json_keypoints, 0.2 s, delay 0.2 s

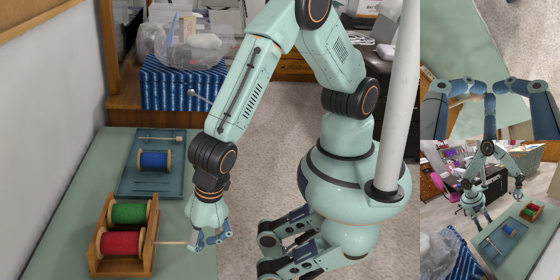R 315 379 57, 3 1 -100, -64 77 -1, 11, tips 0 -14 132, 11 7 132, -11 6 132. Camera 259 894 659, 9 -85 -52, -99 -13 5
{"arm": {"points": [311.2, 377.4, 177.1, 324.7, 366.7, 57.3, 305.0, 390.3, 56.9], "thumb": [0.0, -14.1, 131.5], "index": [11.3, 6.6, 131.9], "middle": [-11.1, 6.5, 131.7]}}

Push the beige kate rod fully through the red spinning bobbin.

{"arm": {"points": [342.6, 383.6, 173.7, 367.2, 373.6, 55.6, 346.4, 398.7, 53.6], "thumb": [0.0, -14.9, 132.2], "index": [11.8, 6.8, 132.3], "middle": [-11.7, 6.7, 132.2]}}
